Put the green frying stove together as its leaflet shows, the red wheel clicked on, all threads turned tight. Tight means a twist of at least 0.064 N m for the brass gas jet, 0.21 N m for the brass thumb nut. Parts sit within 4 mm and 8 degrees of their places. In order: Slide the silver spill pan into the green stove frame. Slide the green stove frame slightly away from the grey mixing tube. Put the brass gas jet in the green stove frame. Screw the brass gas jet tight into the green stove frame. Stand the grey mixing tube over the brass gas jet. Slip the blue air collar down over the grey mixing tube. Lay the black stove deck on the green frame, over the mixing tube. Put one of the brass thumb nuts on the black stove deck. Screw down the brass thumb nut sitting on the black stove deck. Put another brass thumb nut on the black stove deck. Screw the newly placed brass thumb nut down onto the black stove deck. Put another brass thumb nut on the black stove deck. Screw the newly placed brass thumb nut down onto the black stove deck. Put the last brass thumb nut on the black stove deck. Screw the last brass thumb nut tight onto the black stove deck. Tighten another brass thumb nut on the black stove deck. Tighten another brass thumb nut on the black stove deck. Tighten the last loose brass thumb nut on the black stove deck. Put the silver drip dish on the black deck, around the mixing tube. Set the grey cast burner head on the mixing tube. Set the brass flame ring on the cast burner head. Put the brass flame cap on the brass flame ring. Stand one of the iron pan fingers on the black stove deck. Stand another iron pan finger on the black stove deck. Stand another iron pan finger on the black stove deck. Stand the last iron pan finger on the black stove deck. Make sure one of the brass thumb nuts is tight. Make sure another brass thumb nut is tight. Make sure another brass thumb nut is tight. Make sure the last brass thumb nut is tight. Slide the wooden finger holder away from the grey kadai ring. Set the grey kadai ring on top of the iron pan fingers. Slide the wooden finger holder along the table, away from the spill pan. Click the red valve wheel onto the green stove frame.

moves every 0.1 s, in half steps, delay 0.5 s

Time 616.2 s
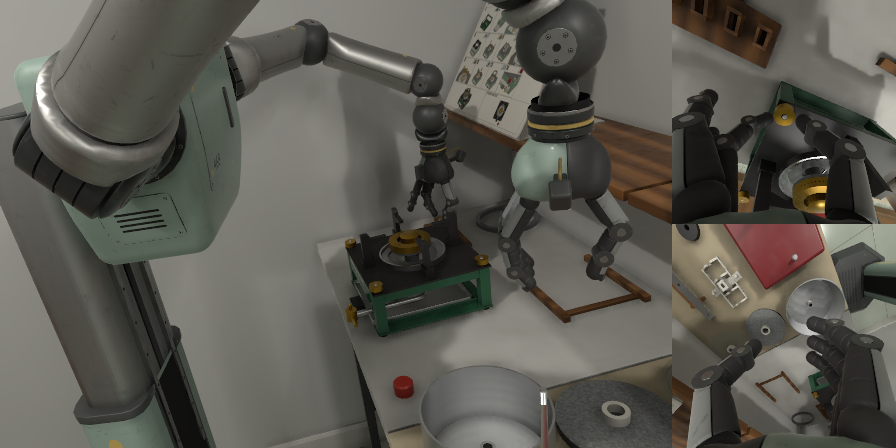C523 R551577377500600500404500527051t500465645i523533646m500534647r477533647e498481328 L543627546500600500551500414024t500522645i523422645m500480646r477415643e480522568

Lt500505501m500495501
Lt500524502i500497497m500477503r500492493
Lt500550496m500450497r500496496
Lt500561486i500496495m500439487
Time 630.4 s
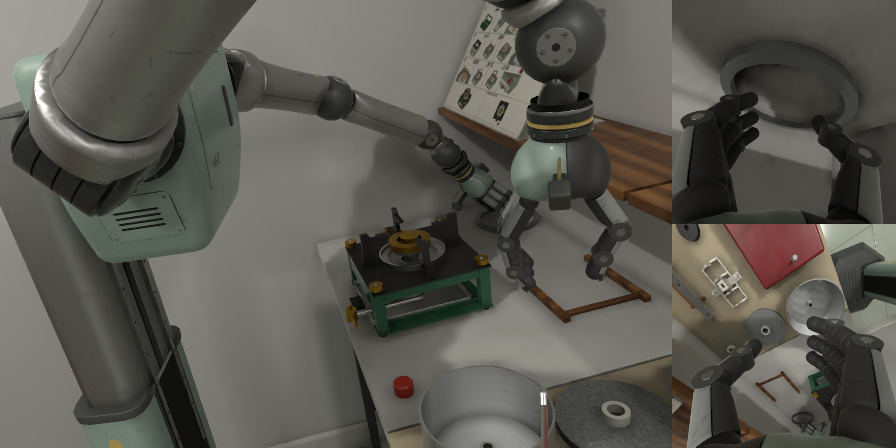C523 R551577376500600500404500527051t500465645i523533646m500534647r477533647e498481328 L590654593558581511460517590060t500541645i523463646m500463647r477463647e489554556

hold
L478508493
L459506489t500501501
L441506490t500502501
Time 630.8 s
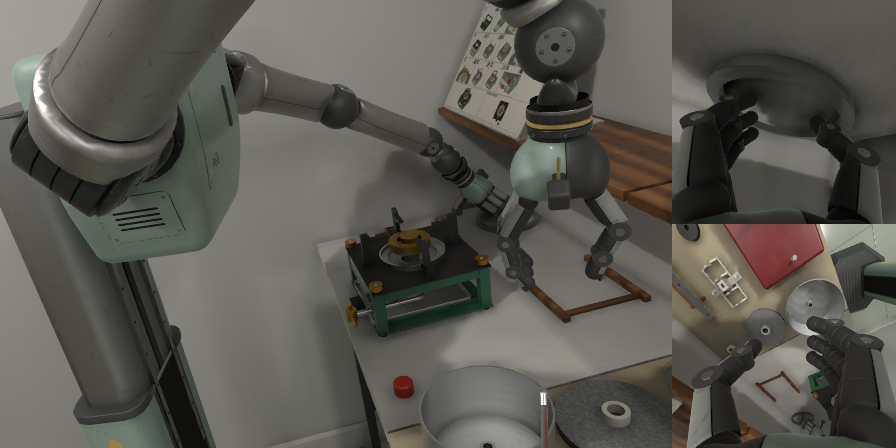C523 R551577376500600500404500527051t500465645i523533646m500534647r477533647e498481328 L589658594558581511459517590058t500539645i523462646m500462647r477463646e492558552

L433506490t500503501
L429506493e453476539
L429506493t500505500
L429506495
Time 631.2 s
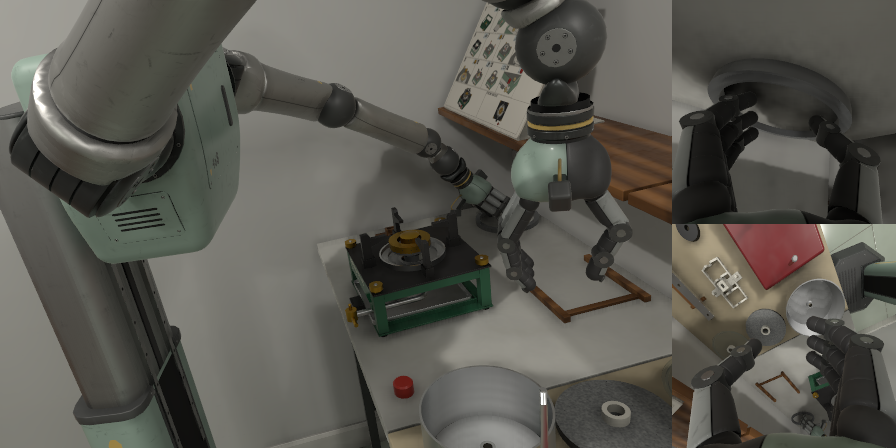C523 R551578376500600500404500527051t500465645i523533646m500534647r477533647e498481328 L587658594558580512460516590058t500538644i523462646m500462647r477462646e490558554

L429506495t500506500
L427504493
L427504493t500507501
L429504495498500502500
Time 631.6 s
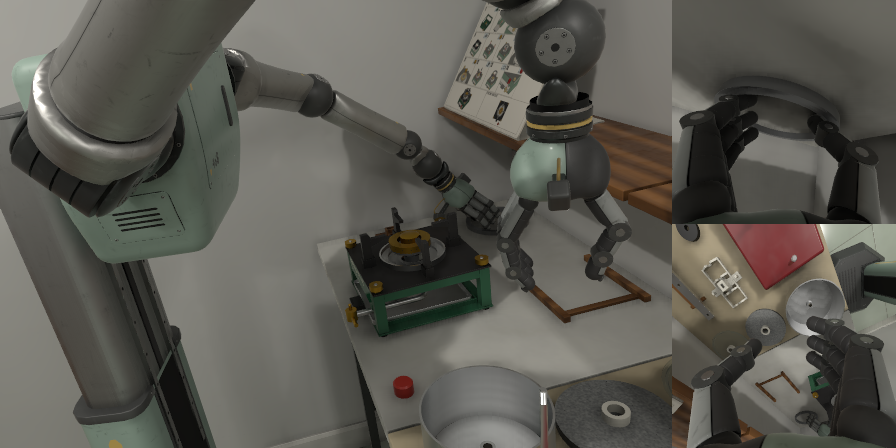C523 R551577376500600500404500527051t500465645i523533646m500534647r477533647e498481328 L574658592558580511460516590056t500537645i523463646m500462647r477462646e475550566

L429504495
L429506495t500506500
L429506493
L427506493i500498501
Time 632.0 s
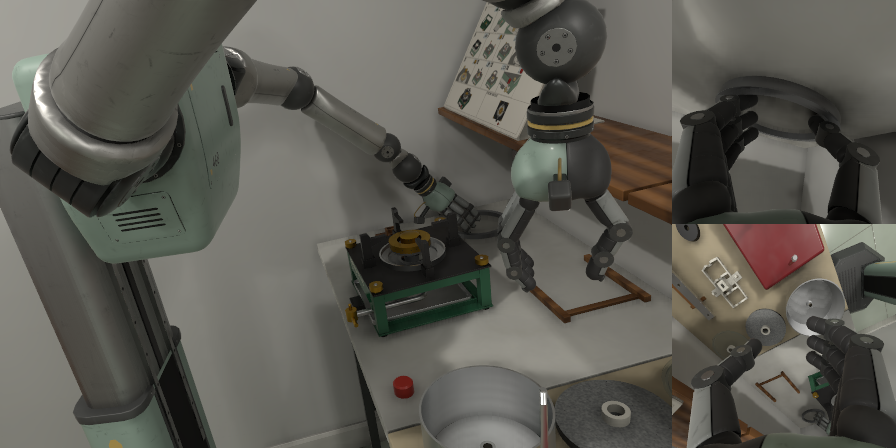C523 R551577376500600500404500527051t500465645i523533646m500534647r477533647e498481328 L560658591558580511460517590058t500538645i523463646m500462647r477462646e465546572

L433504494
L456492497
L482480497
L498482498i500498500
